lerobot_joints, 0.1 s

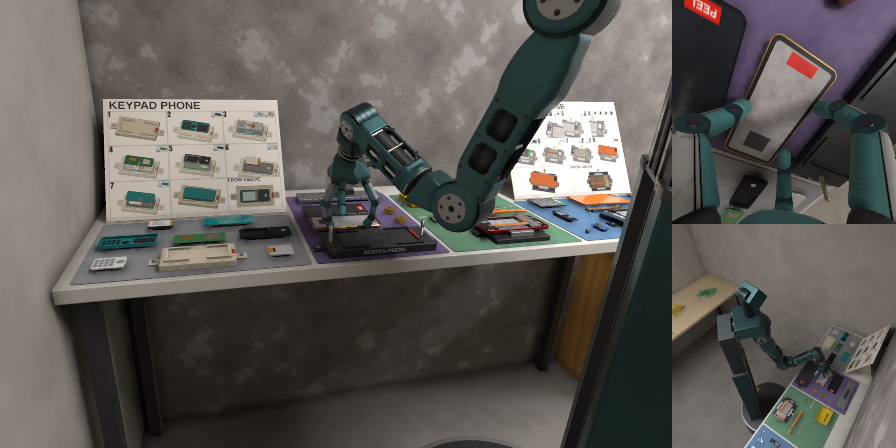R joints 14 14 109 -23 -89 -149, 468 -139 830, 0 0 -100, -62 78 0, 82, tips 0 -52 153, 41 24 152, -41 24 152. Torso joints 638. Base. Camera 58 758 1198, 41 -84 -36, -89 -45 3
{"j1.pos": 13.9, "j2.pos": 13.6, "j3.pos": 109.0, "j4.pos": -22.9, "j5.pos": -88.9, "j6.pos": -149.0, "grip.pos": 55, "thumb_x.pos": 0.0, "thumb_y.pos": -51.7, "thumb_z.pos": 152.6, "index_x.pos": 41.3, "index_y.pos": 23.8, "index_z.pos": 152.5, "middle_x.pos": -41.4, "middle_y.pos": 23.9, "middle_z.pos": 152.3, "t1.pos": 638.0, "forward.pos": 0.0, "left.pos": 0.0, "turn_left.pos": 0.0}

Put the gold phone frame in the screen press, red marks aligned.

{"j1.pos": 14.0, "j2.pos": 13.7, "j3.pos": 108.6, "j4.pos": -22.7, "j5.pos": -88.8, "j6.pos": -149.0, "grip.pos": 44, "thumb_x.pos": 0.0, "thumb_y.pos": -42.1, "thumb_z.pos": 151.1, "index_x.pos": 32.6, "index_y.pos": 18.6, "index_z.pos": 150.9, "middle_x.pos": -31.8, "middle_y.pos": 18.7, "middle_z.pos": 150.6, "t1.pos": 638.0, "forward.pos": 0.0, "left.pos": 0.0, "turn_left.pos": 0.0}
